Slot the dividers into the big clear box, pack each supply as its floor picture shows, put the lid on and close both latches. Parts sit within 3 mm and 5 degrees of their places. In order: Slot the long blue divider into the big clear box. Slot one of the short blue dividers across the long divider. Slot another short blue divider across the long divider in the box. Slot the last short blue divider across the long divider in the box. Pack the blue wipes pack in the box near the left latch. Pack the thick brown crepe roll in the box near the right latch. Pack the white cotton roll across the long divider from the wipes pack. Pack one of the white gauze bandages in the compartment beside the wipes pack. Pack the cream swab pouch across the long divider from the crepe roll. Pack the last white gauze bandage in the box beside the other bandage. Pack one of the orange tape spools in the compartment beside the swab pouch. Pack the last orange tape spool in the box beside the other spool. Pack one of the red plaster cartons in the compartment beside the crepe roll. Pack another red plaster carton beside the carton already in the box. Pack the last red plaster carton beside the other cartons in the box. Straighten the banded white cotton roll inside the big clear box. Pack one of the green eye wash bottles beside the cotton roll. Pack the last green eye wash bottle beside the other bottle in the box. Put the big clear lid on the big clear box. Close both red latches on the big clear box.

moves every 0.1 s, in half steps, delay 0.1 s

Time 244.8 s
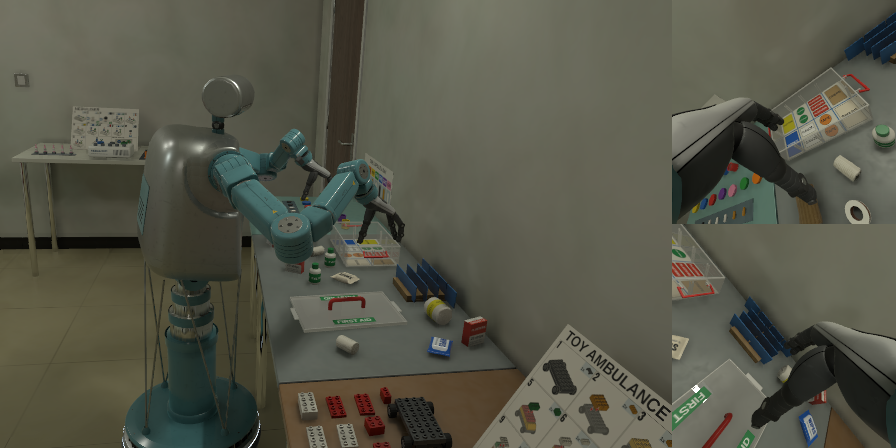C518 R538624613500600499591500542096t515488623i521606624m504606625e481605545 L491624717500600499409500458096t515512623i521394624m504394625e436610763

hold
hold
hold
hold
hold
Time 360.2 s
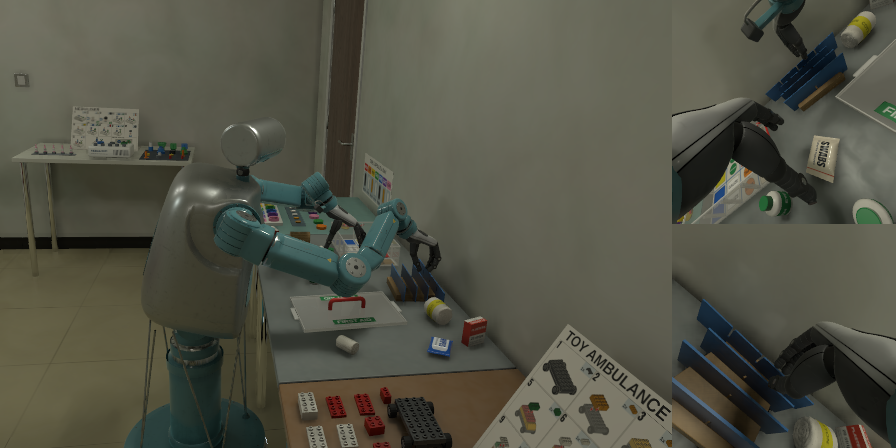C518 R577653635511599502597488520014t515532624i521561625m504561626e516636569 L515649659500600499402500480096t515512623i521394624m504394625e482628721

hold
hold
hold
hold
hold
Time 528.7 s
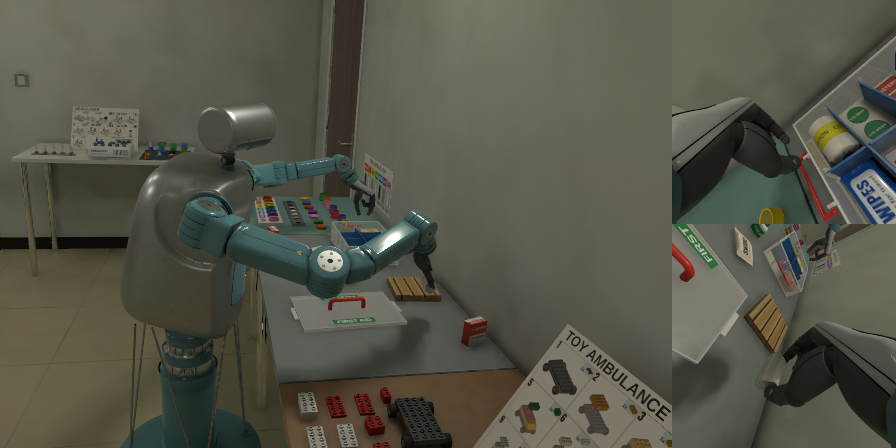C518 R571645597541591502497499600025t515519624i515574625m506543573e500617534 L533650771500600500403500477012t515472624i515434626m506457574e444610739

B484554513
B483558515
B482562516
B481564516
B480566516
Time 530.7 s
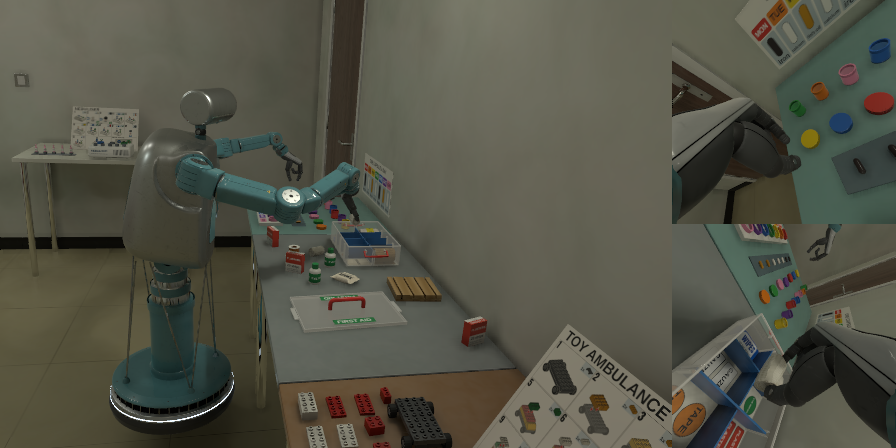C518 R526645735540591509478500598025t515519624i515574625m506543573e469617656 L455650898500600500409500459012t515472624i515434626m506457574e376610848

hold
hold
hold
hold
hold
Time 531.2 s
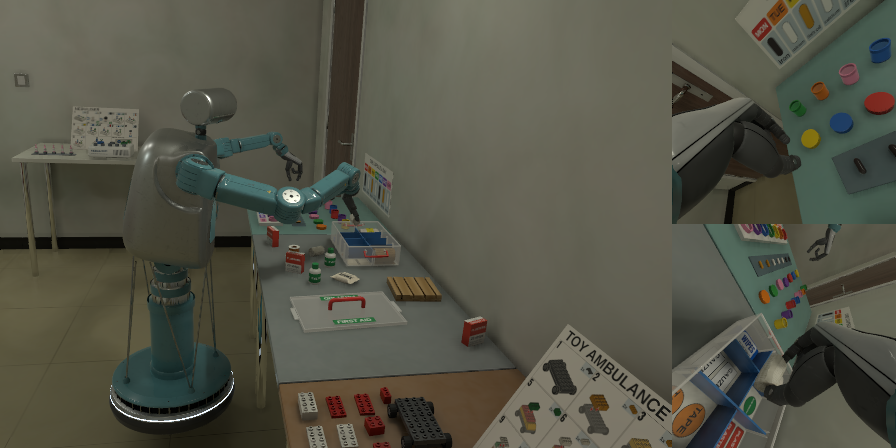C518 R526645734540591510478499598025t515519624i515574625m506543573e469617656 L456650898500600500409500459012t515472624i515434626m506457574e376610847

hold
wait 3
R505508491
R510518482497502501500
R510528484
R504536493500500500500
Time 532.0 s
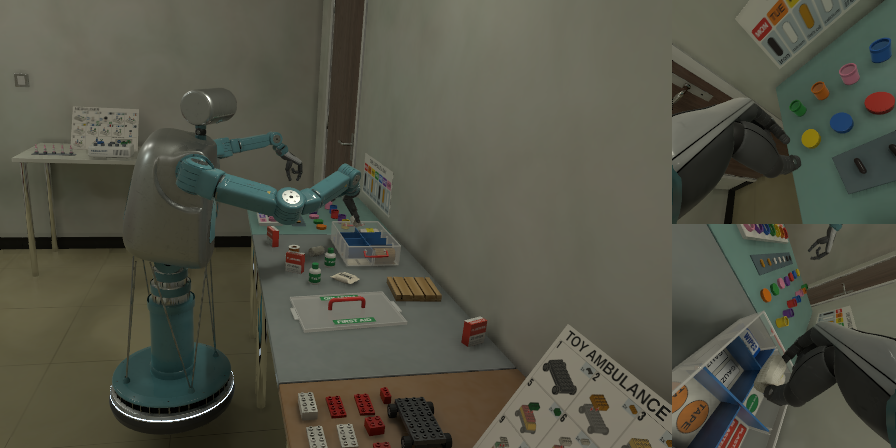C518 R527647732540591508479500598025t515519624i515574625m506543573e468618655 L456650898500600500409500459012t515472624i515434626m506457574e376610847

R501542498
R500540500
R500536500
R499528502
R499522502
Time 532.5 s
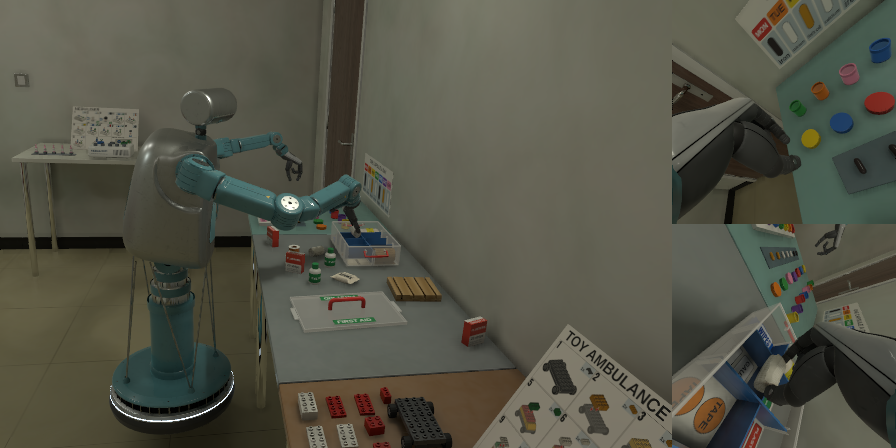C518 R527657732540591509479500598025t515519624i515574625m506543573e467623655 L456650898500600500409500459012t515472624i515434626m506457574e376610847

R500518500
hold
hold
hold
hold
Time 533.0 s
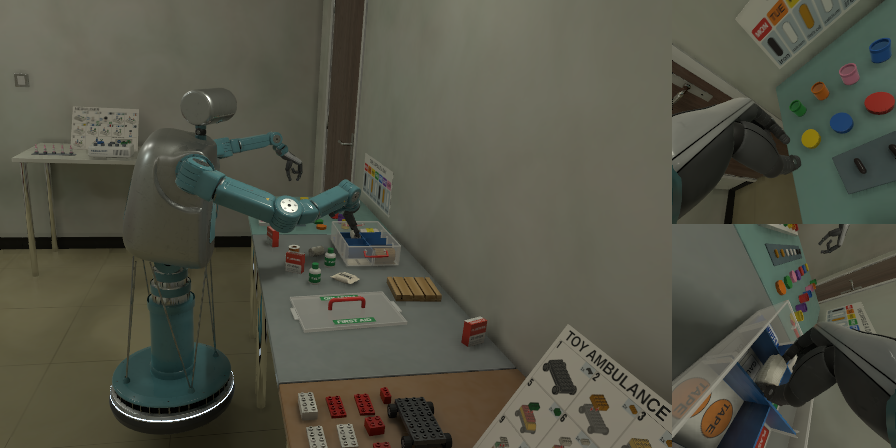C518 R527660732540591509479500598025t515519624i515574625m506543573e467624655 L456650898500600500409500459012t515472624i515434626m506457574e376610847

hold
R501502498
hold
hold
hold
Rt501500500
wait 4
Rt501499500i500501500
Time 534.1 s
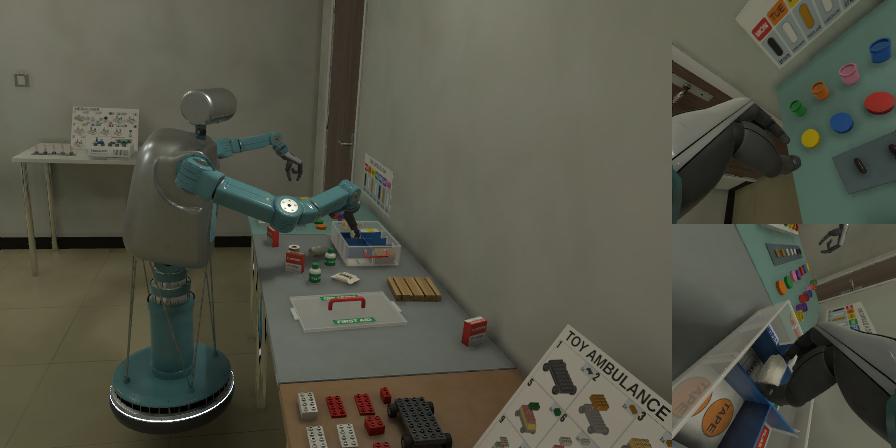C518 R527660732540591509479500598025t515519624i515574625m506543573e467624655 L456650898500600500409500459012t515472624i515434626m506457574e376610847

Rt501496500i500504500m500500501
Rt501493500i500507500
Rt501493500i500507500
hold
Ri500502500
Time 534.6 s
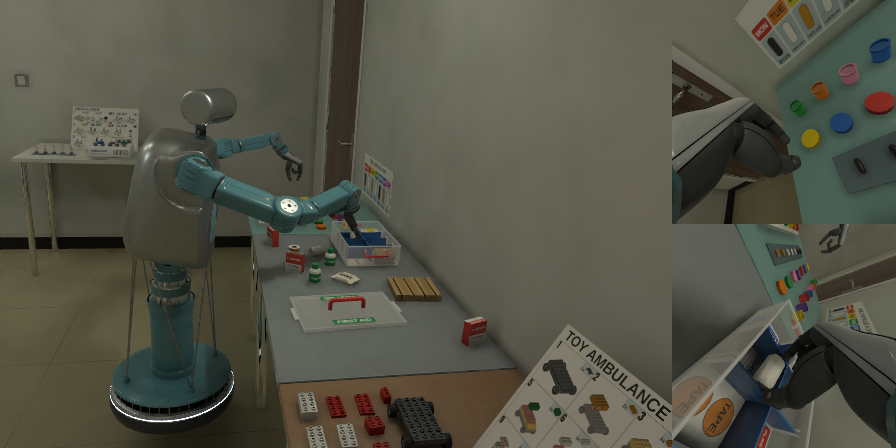C518 R527661731540591509479500598035t515512624i515582625m506543574e467624655 L456650898500600500409500459012t515472624i515434626m506457574e376610847

hold
hold
R500492500
R500482500
R500468500
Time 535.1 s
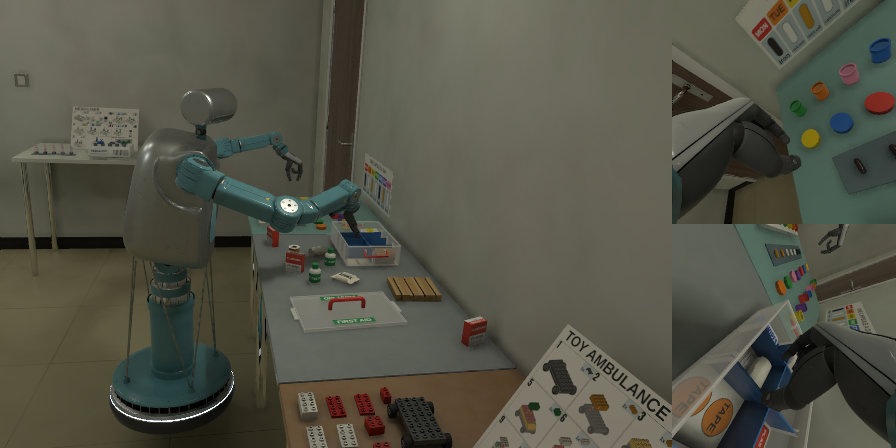C518 R527659731540591509479500598036t515511624i515582625m506543574e467624655 L456650898500600500409500459012t515472624i515434626m506457574e376610847

R500460500
R500462500
R500470500
R500482500
R500492500
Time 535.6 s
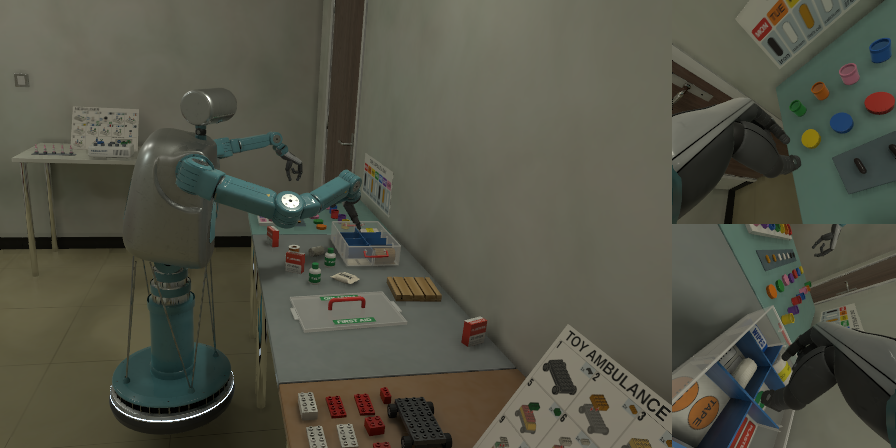C518 R527650732540591509479500598036t515511624i515582625m506543574e468620655 L456650898500600500409500459012t515472624i515434626m506457574e376610847

hold
hold
hold
hold
hold
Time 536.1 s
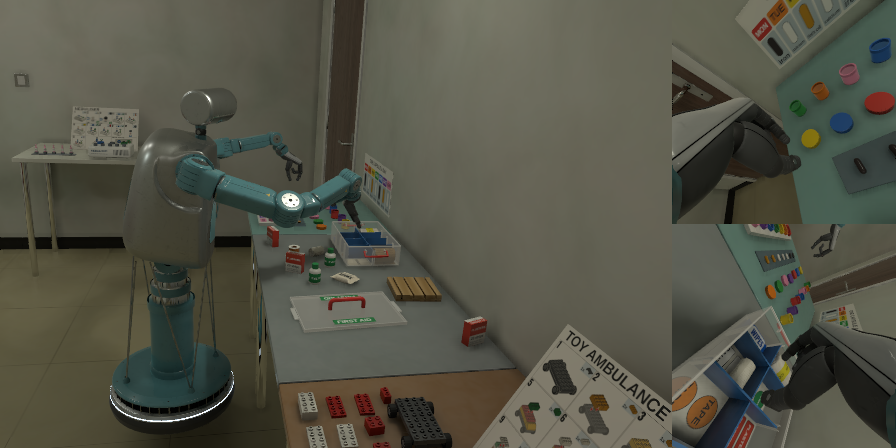C518 R527650731540591509479500598036t515511624i515582625m506543574e468620655 L456650898500600500409500459012t515472624i515434626m506457574e376610847

hold
hold
R504502501t500506500i500495500
R505504504499500502500
R507504504i500495500
R507504504499500502500t500504500i500495500
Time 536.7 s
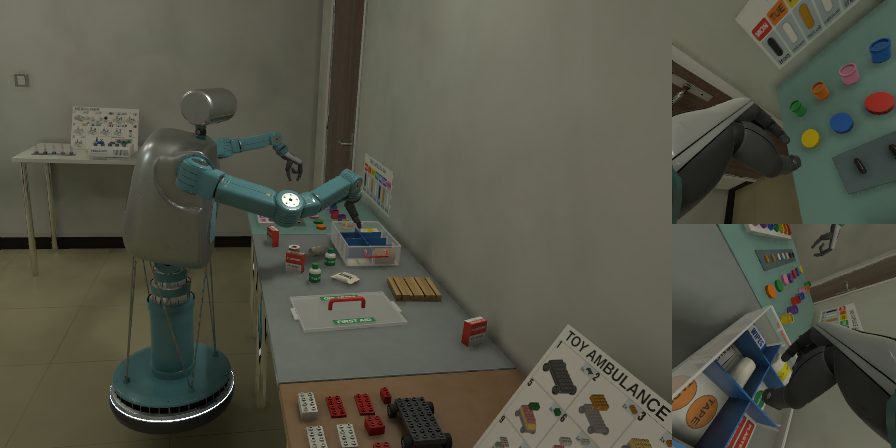C518 R528651732539592509479500598030t515516624i515578625m506543574e468619656 L456650898500600500409500459012t515472624i515434626m506457574e376610847

R508504503499500502500t500503500i500495500
R509506503499498502500t500503500i500495500
R507506504499498502500t500503500i500495500
R505508504t500504500i500495500
R504508501499500502500i500495500
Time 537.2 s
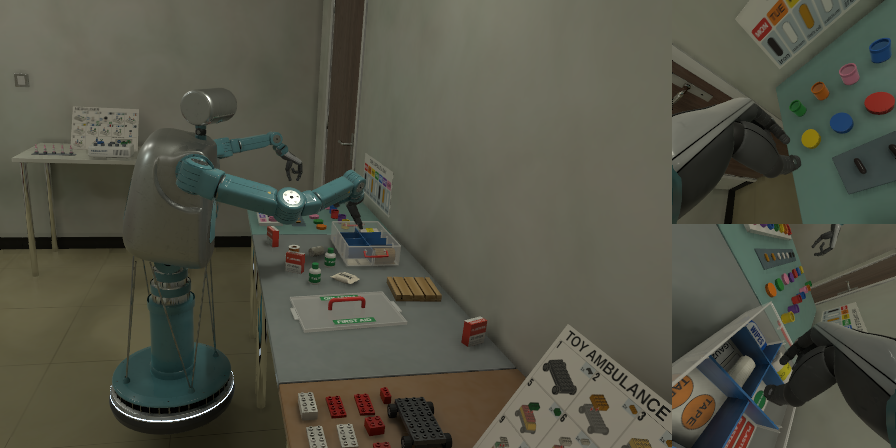C518 R530652733537592508478500598022t516520624i515571626m506543574e468618660 L456650898500600500409500459012t515472624i515434626m506457574e376610847

R504508501t500504500i500495500
Rt500504500i500494500
R500504500i500494500
Rt499504500i500494500
Rt499504500i500494500
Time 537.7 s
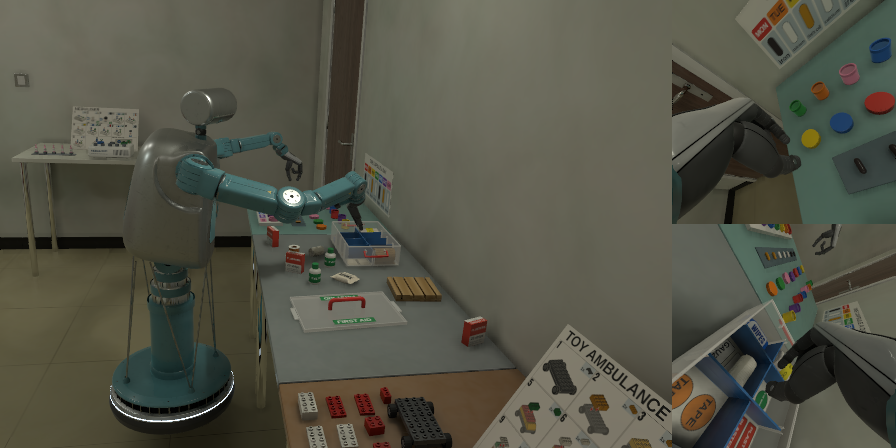C518 R531654733537593508478500597013t516525624i515563626m506543574e468618661 L456650898500600500409500459012t515472624i515434626m506457574e376610847

Rt500504500i501494500
Rt500504500
Rt500504500
Rt500504500
Rt500504500
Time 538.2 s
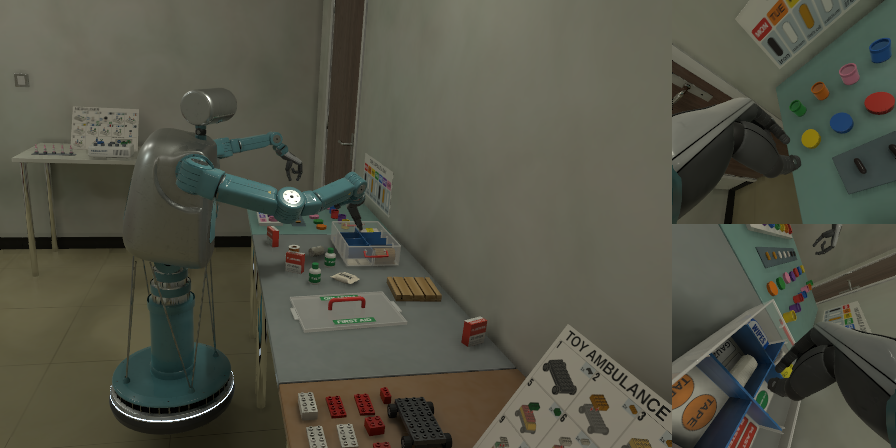C518 R531654733537593508478500598003t515531624i516556626m506543574e468618661 L456650898500600500409500459012t515472624i515434626m506457574e376610847

R500502500t500505500
R500518500t500501500
R500538500499500502500t500503499i500496499m500500499
R500548500t500501500i500500499m500501500
R500548500t500502500i500501500
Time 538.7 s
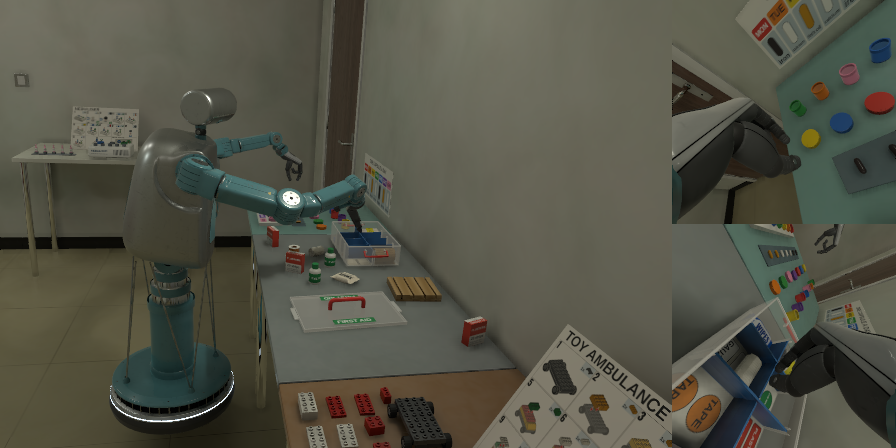C518 R531659733536593508478500598000t515536624i516554625m506543574e467621662 L456650898500600500409500459012t515472624i515434626m506457574e376610847

R500538500m500500501
R500526500
R500514500
R500506500
R501502498
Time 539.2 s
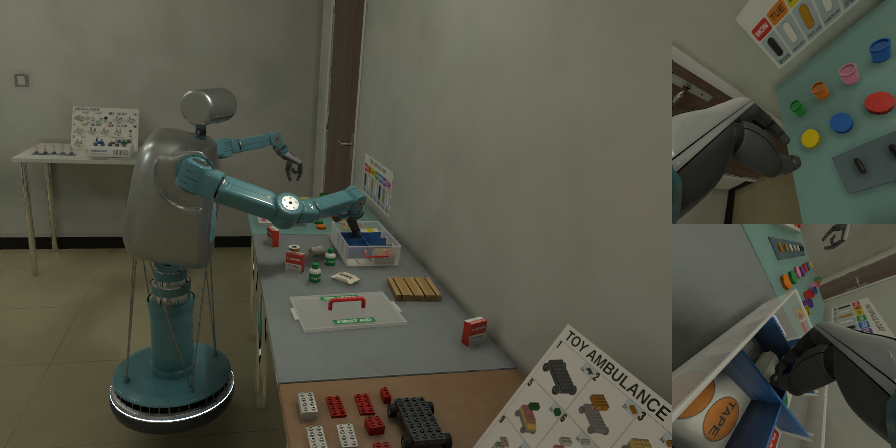C518 R531667733536593508478500598000t515537624i516556625m506544575e466624662 L456650898500600500409500459012t515472624i515434626m506457574e376610847

R499500496
R497500495
hold
R499502504500502500500
R496500511t500500501
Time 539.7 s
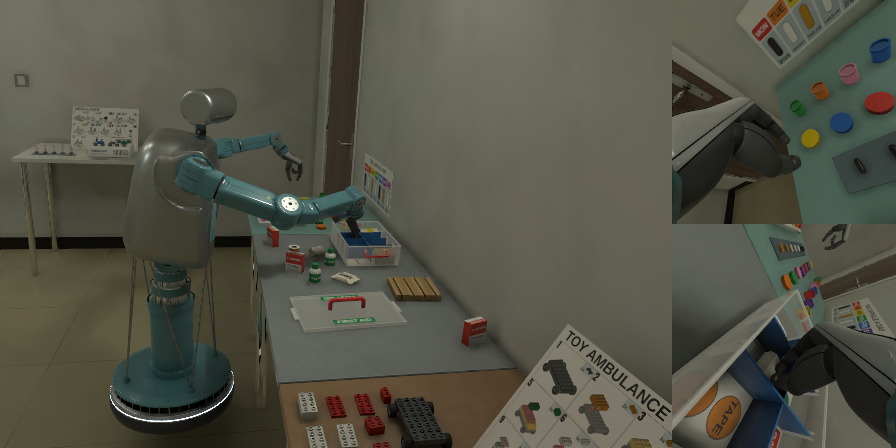C518 R530667732536593508478500598000t515537624i516556625m506544575e466624662 L456650898500600500409500459012t515472624i515434626m506457574e376610847

R494500511i499500500
hold
R499500496
R500500487500502500500
hold
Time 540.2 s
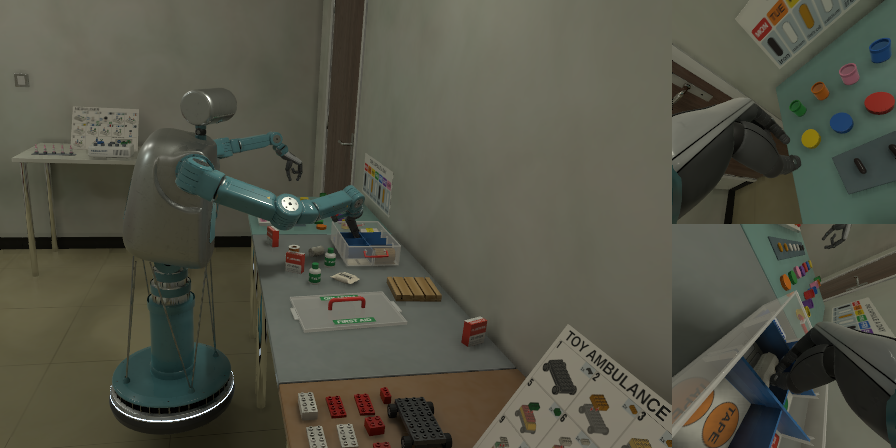C518 R530667733536593508479500598000t515537625i516556626m506544575e466625661 L456650898500600500409500459012t515472624i515434626m506457574e376610847

Rt500500499
R499502502
R500502506
R500500506
R499498504t500499500
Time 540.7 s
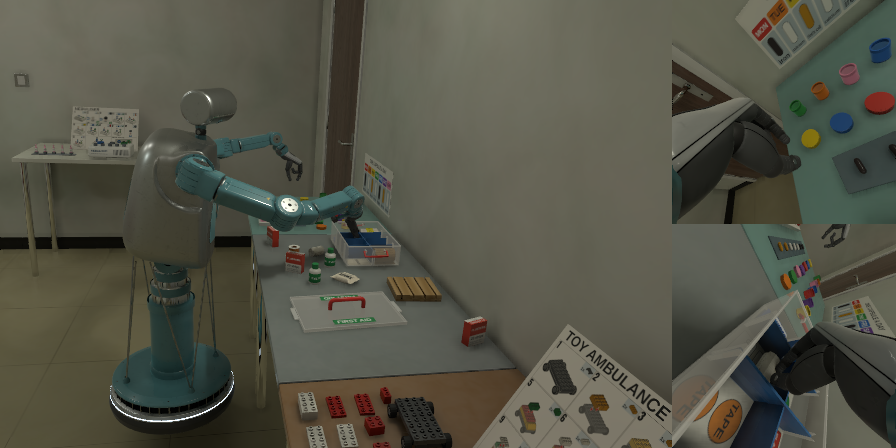C518 R529667733536593507480500598000t515538624i516556626m506544575e466625661 L456650898500600500409500459012t515472624i515434626m506457574e376610847

R492496497
R487490494e502498475
R490494492
R495502496
R498508499
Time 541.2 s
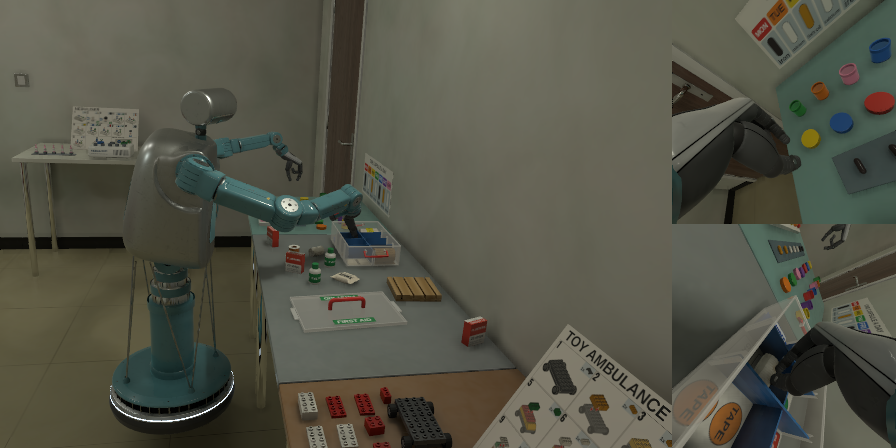C518 R527666732536593507480500598000t515537624i516556626m506544575e466625657 L456650898500600500409500459012t515472624i515434626m506457574e376610847

R499504502
R501500504
R499500508
hold
R499500504
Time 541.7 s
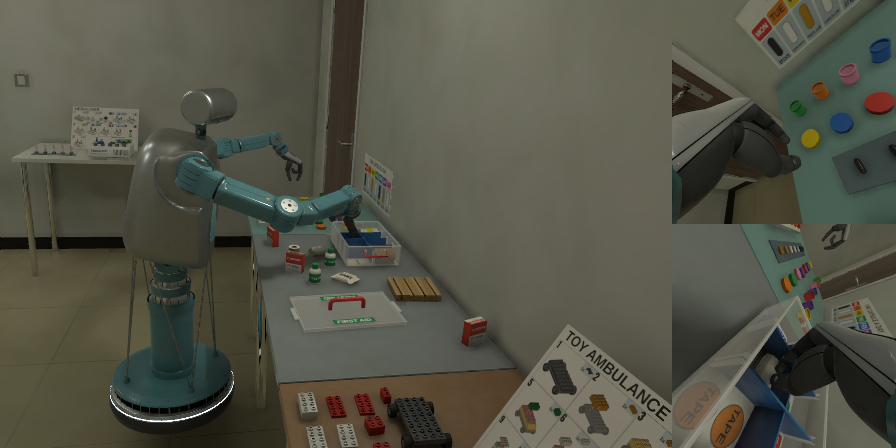C518 R527666733536593507479500598000t515537624i516556626m506544575e466625658 L456650898500600500409500459012t515472624i515434626m506457574e376610847

R500488500
R500472500i500501500
R500452500i500500499
R500434500i500499500
R500436500i500500501
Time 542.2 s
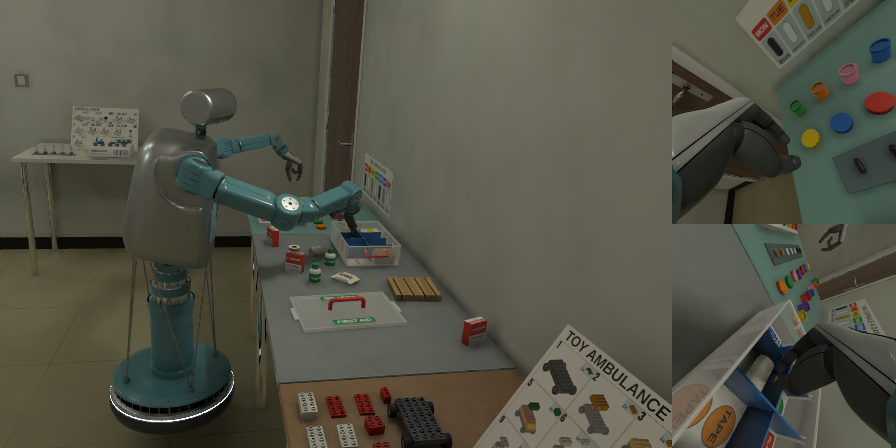C518 R527657733536593507480500598000t515537624i516556625m506544575e468621658 L456650898500600500409500459012t515472624i515434626m506457574e376610847

R500452500
R500474500
Ri500500499
hold
hold
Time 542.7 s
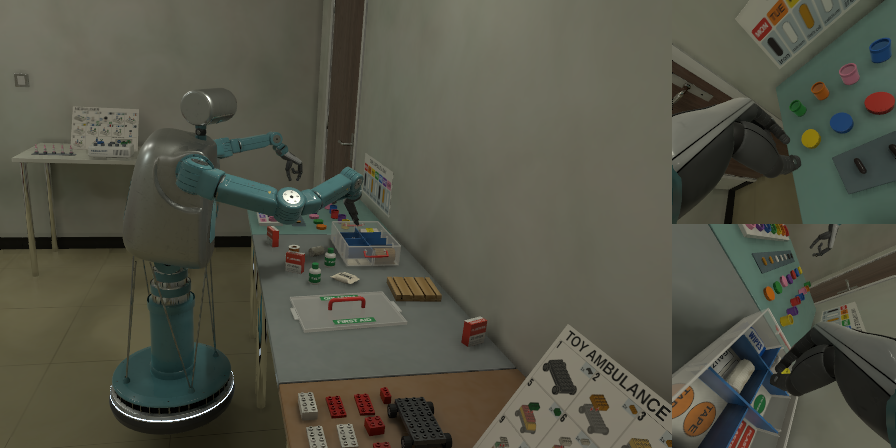C518 R527650733536593507480500598000t515537624i516556626m506544575e469618658 L456650898500600500409500459012t515472624i515434626m506457574e376610847

hold
hold
hold
hold
hold
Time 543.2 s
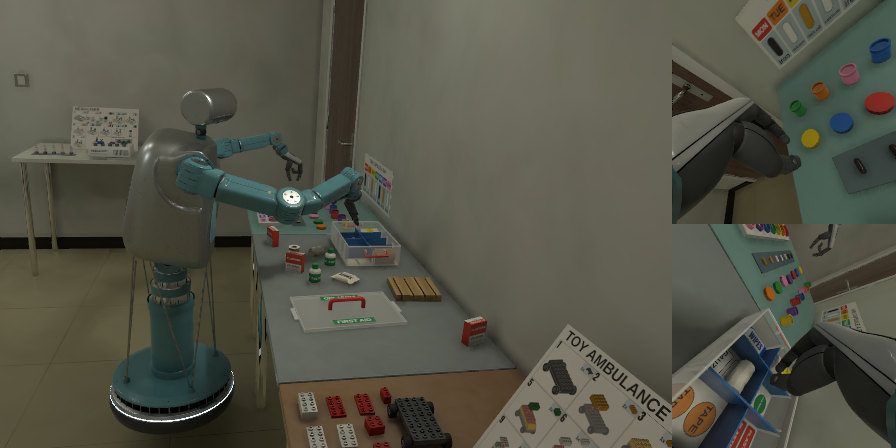C518 R527650733536593507480500598000t515537624i516556625m506544575e469618658 L456650898500600500409500459012t515472624i515434626m506457574e376610847

R513514500500498500500
R524530497
R520544498500498500500
R506550500
R500550500
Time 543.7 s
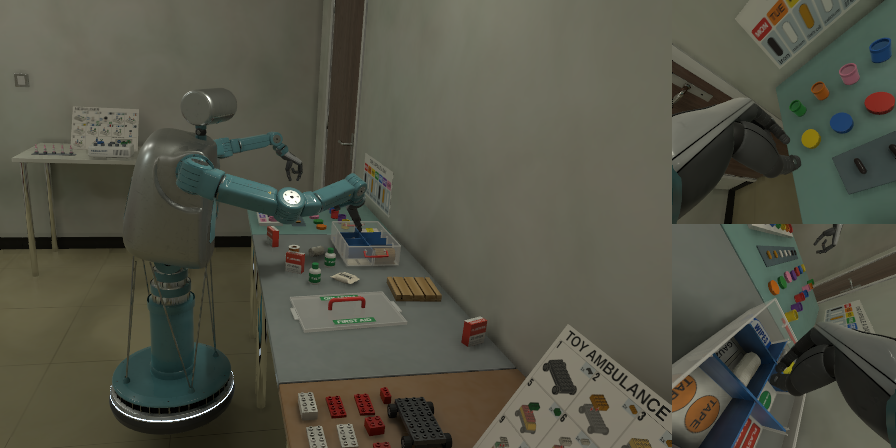C518 R530659733536593508478500598000t515537624i516556625m506544575e468620661 L456650898500600500409500459012t515472624i515434626m506457574e376610847

R500546500
R500538500
R500526500
R500514500
hold
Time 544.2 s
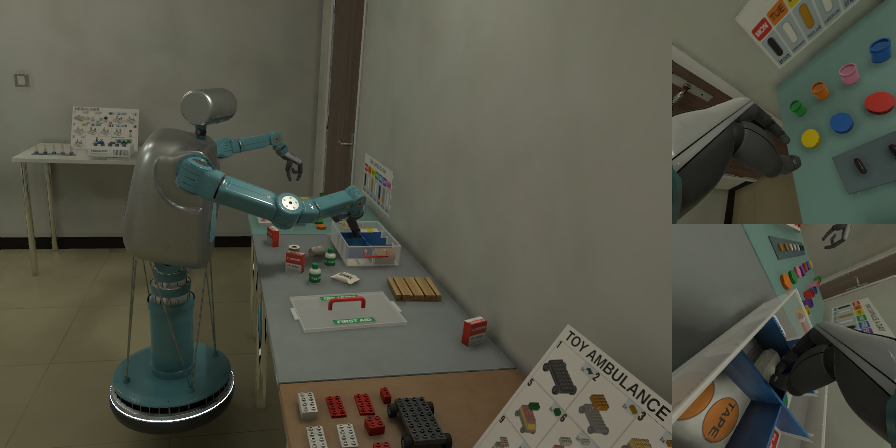C518 R531667733536593508478500598000t515537624i516556625m506544575e466624662 L456650898500600500409500459012t515472624i515434626m506457574e376610847

R499500497t500503499i500497499m500500498
Rm500500497
R499500496m500500497
Ri500499500m500500497
R498500506m500500497
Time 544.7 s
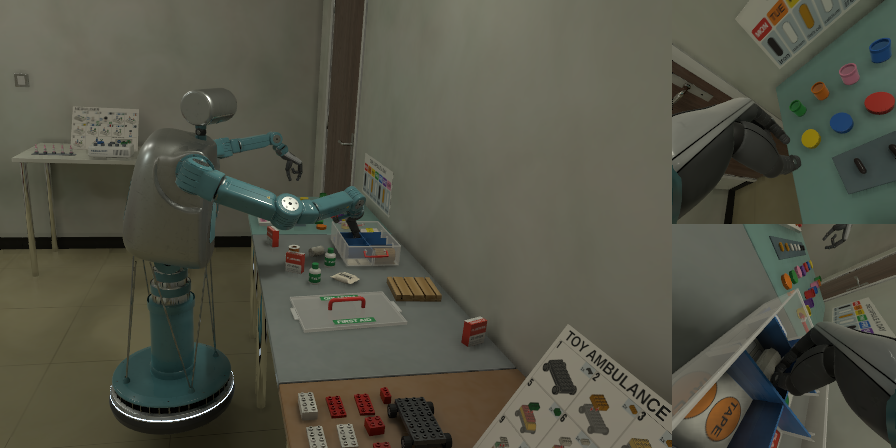C518 R530667733536593508478500598000t515540623i516554625m506544571e466624662 L456650898500600500409500459012t515472624i515434626m506457574e376610847

R495500509500502500500m500500497
R496500507
hold
R499500496
R501500492
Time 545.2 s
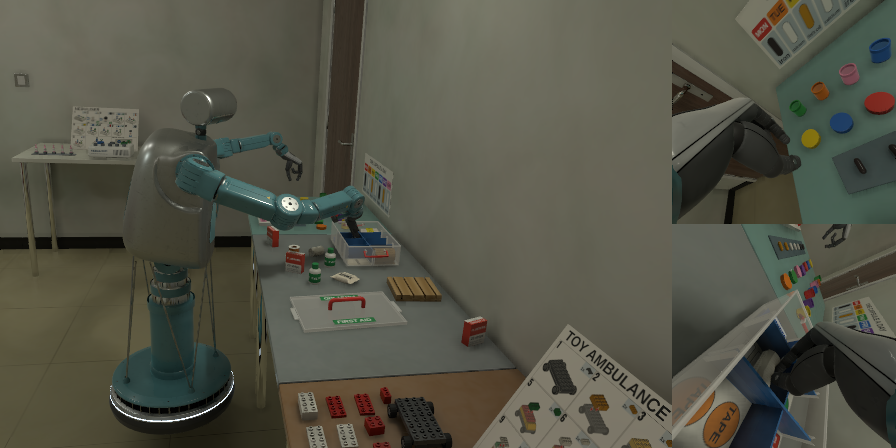C518 R530667734536593508479500598000t515539623i516554625m507544568e466624662 L456650898500600500409500459012t515472624i515434626m506457574e376610847

R501500492
hold
R499502502
R498502506
hold
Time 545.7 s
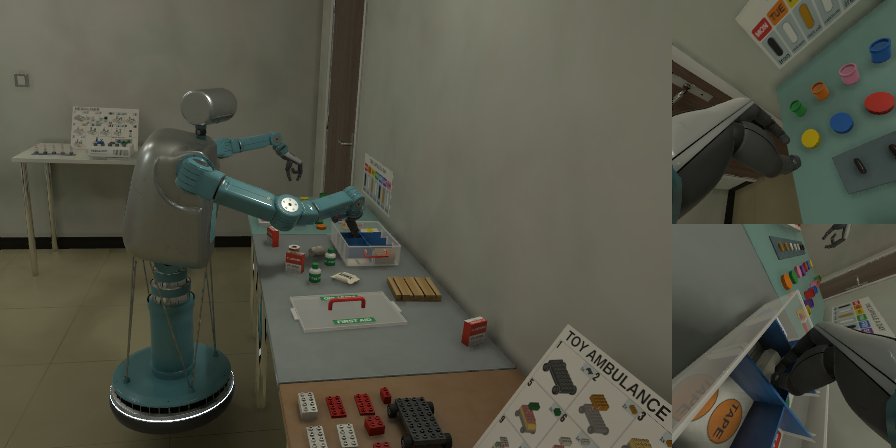C518 R529667733536593508479500598000t515540623i516554625m507544568e466625661 L456650898500600500409500459012t515472624i515434626m506457574e376610847

R499500502
R496496499
R491492497
R487492496
R489494496
